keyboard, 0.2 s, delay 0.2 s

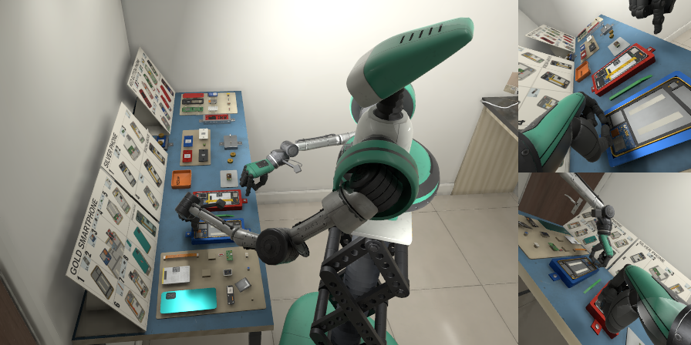R -22 1017 1182, -38 90 -21, -79 -44 -43, 0, tips 21 44 80, 18 48 125, 6 44 74, -10 40 66, -22 39 59. L -201 1064 1054, 1 100 0, 19 0 -98, 0, tips 17 -36 106, 19 -54 108, 7 -44 70, -10 -41 62, -21 -40 56. Base. Camera 1941, 1 62 79, 100 -2 0

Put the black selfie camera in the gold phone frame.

L> f1
